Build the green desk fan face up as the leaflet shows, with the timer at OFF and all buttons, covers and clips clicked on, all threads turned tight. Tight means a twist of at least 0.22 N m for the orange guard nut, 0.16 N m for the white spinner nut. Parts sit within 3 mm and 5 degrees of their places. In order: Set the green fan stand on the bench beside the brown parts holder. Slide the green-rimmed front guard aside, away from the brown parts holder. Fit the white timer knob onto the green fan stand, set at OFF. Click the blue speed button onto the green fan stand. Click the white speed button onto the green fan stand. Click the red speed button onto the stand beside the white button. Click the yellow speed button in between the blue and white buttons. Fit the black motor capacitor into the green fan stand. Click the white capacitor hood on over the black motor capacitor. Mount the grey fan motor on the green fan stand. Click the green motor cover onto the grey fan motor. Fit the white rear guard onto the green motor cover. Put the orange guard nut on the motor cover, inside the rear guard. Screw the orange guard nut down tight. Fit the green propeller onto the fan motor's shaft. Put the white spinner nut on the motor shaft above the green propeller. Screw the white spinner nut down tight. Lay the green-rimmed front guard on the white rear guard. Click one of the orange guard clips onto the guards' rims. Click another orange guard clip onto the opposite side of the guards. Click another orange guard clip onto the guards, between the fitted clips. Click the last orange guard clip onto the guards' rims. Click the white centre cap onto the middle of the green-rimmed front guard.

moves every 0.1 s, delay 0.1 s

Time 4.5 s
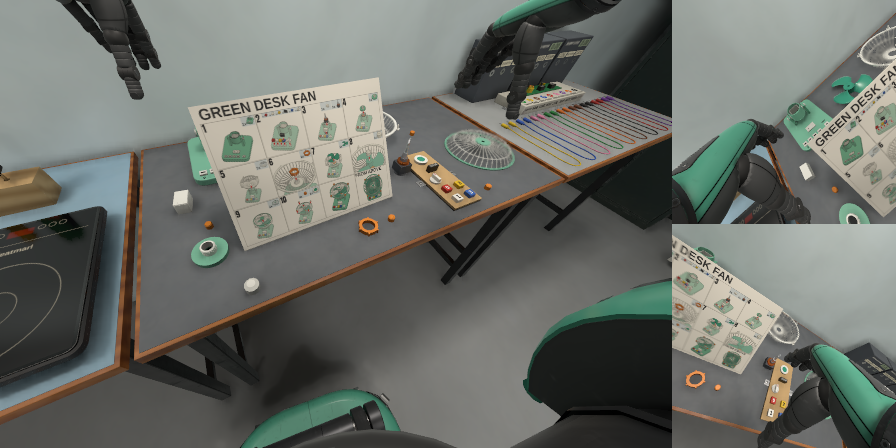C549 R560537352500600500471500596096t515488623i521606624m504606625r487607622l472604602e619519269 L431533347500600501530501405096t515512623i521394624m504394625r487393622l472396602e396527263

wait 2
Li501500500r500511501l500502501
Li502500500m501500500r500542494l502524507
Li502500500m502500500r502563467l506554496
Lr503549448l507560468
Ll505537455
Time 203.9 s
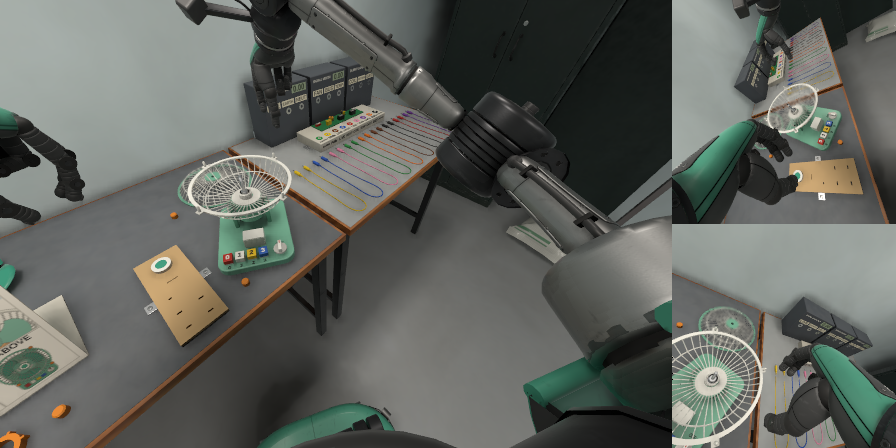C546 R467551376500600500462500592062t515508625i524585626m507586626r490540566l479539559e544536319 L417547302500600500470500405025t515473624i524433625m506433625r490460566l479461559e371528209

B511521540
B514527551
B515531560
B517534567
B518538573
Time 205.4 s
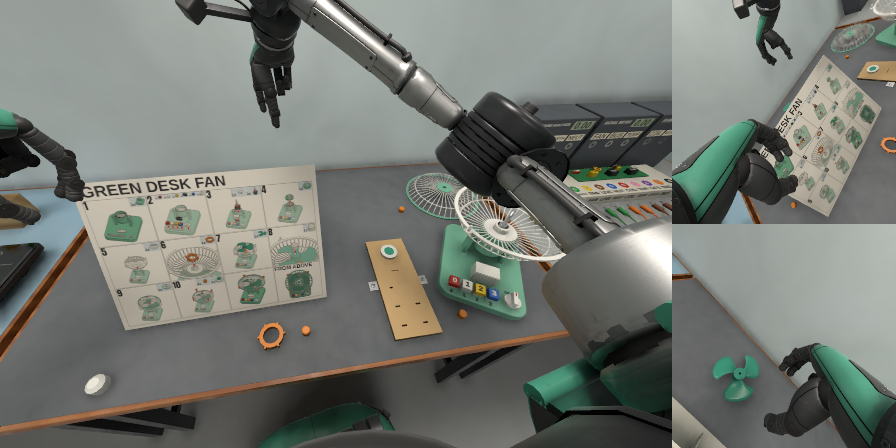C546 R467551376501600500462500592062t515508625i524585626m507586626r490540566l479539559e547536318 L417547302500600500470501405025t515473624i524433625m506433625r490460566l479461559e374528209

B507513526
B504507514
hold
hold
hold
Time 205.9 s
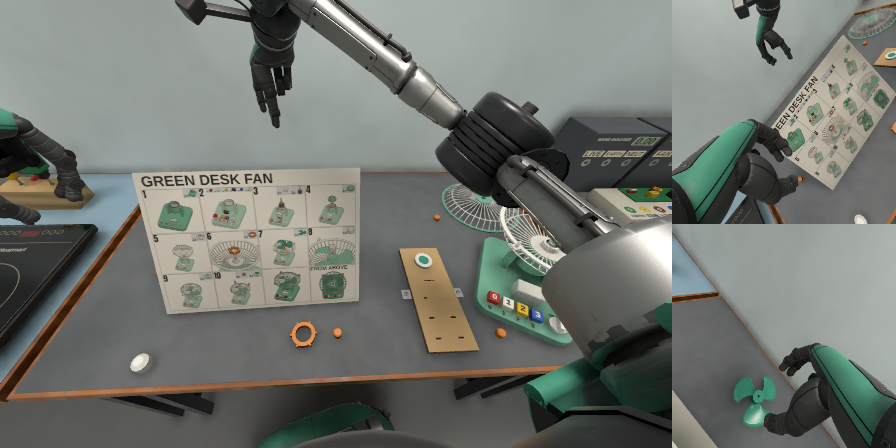C546 R467551376501600500462500592062t515508625i524585626m507586626r490540566l479539559e547536318 L417547302500600501470501405025t515473624i524433625m506433625r490460566l479461559e373528209

hold
hold
R500484494500496500500
R503470486500492500500
R508474470500488500500
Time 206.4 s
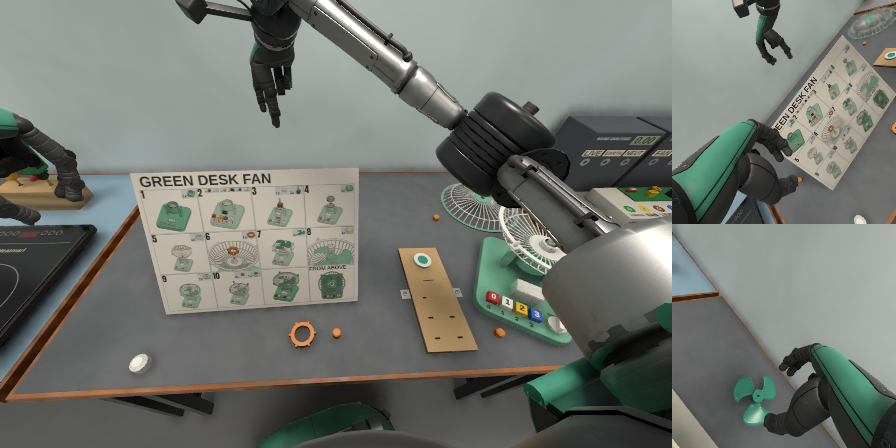C546 R468547375500600500458500591062t515508625i524585626m507586626r490540566l479539559e548534318 L417547302500600500470500405025t515473624i524433625m506433625r490460566l479461559e373528209

R511491456500486500500
R512509450500484500500
R511519450500482500500e534522496
R511527451499481499500e532522494
R511530452499480499500e530522492
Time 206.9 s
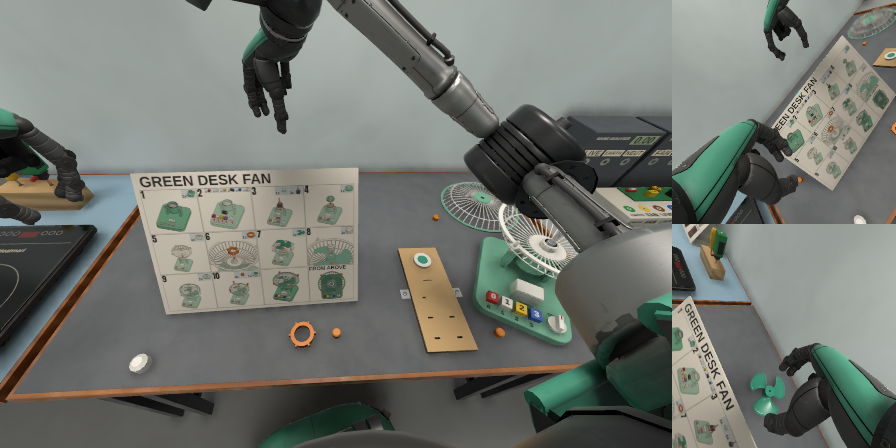C546 R472548352500600502435499576062t515508625i524585626m507586626r490540566l479539559e563542317 L417547302500600500470500405025t515473624i524433625m506433625r490460566l479461559e373528209

R510533453499480500500e529524490
R510534455499481500500e527522489
R510535456499483500500
R510536457499485499500
R509538459499488499500
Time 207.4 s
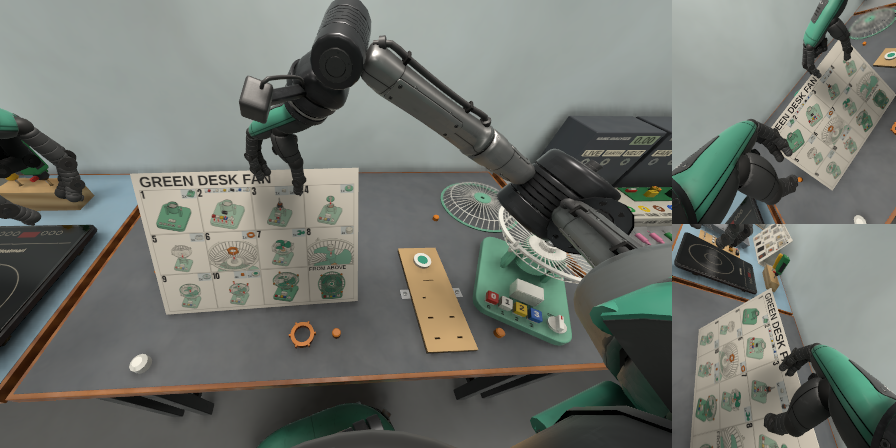C546 R478565329500600501414499551062t515508625i524585626m507586626r490540566l479539559e577553311 L417547302500600500470500405025t515473624i524433625m506433625r490460566l479461559e373528209

R509540460499491500500
R508542463499495500500
R508544466
R507546470
R506549472
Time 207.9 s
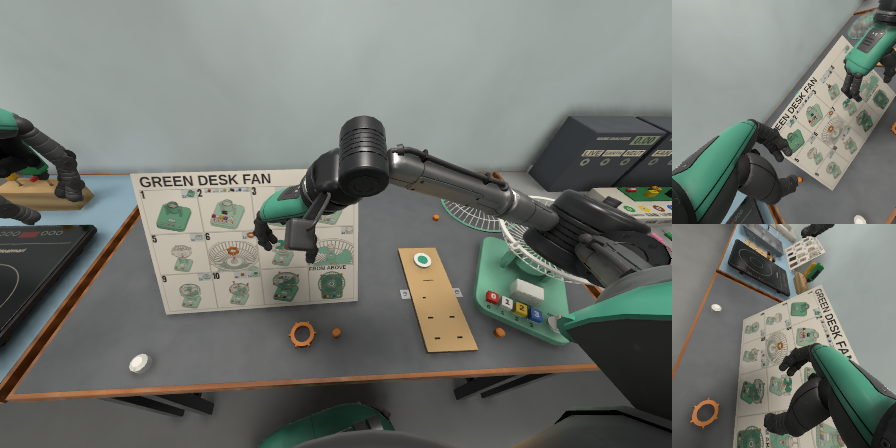C546 R482586309501600501409500541062t515508625i524585626m507586626r490540566l479539559e586563302 L417547302500600500470500405025t515473624i524433625m506433625r490460566l479461559e373528209

R506550475
R506550477
R505548479e510513483
R505544482e508511485
R503532489
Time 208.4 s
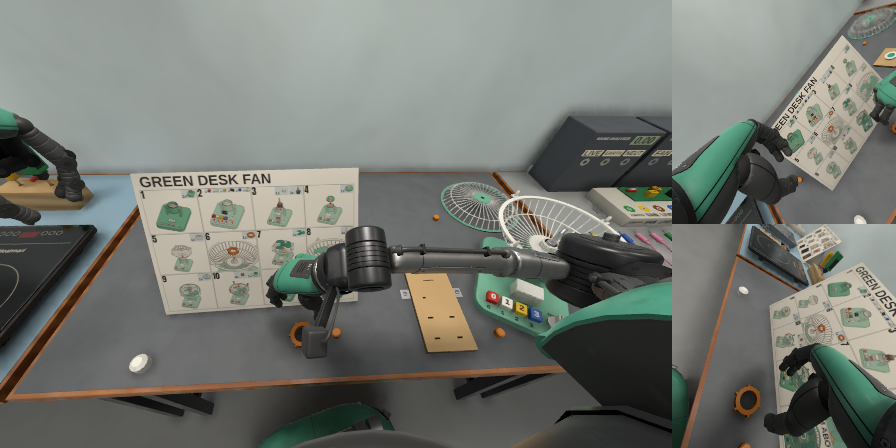C546 R485610298501600500409500541062t515508625i524585626m507586626r490540566l479539559e591570295 L417547302500600500470500405025t515473624i524433625m506433625r490460566l479461559e373528209

R501520496
R500509500
hold
hold
hold
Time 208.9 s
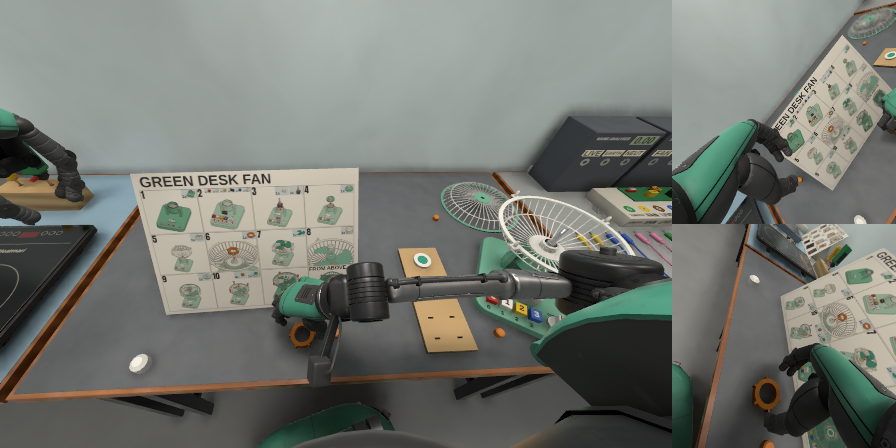C546 R486620295501600500409500541062t515508625i524585626m507586626r490540566l479539559e593572291 L417547302500600500470500405025t515473624i524433625m506433625r490460566l479461559e373528209

hold
R500499500
hold
R500499500
hold
R500499500
hold
R500500500
R499505499
R499510497
R499513497
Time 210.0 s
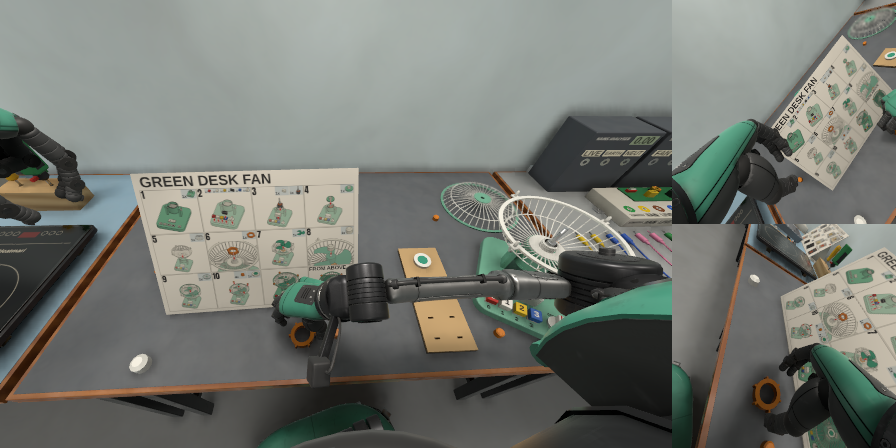C546 R485621294501600500409500541062t515508625i524585626m507586626r490540566l479539559e592573291 L417547302500600500470500405025t515473624i524433625m506433625r490460566l479461559e373528209

R500514499
R500514500
R500514500t500501500i500498500m500497500
R500509500t500504500i500496500m500495500
R500504500m500495500
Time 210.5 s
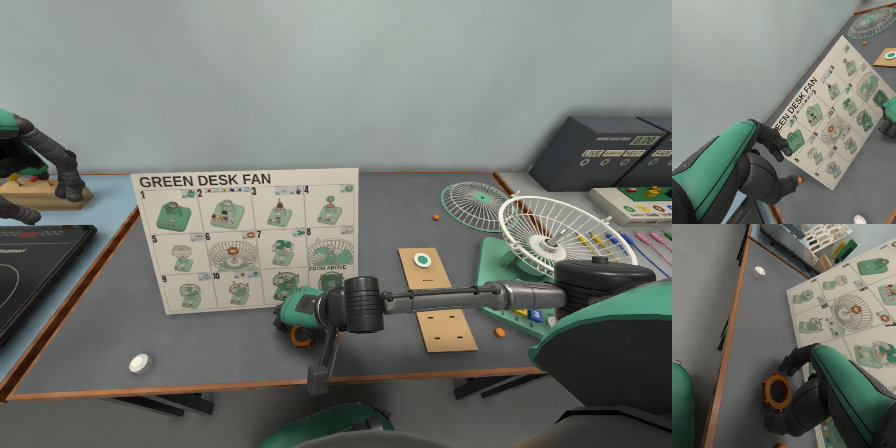C546 R485628294501600500409500541059t515509625i524583626m507583626r490540566l479539559e592575289 L417547302500600500470500405025t515473624i524433625m506433625r490460566l479461559e373528209

R500501500t500504500i500496500m500495500
Rt500504500i500495500m500494500
Ri500495500m500494500
Rt500504500i500495500m500494500
Rt500504500i500494500m500494500
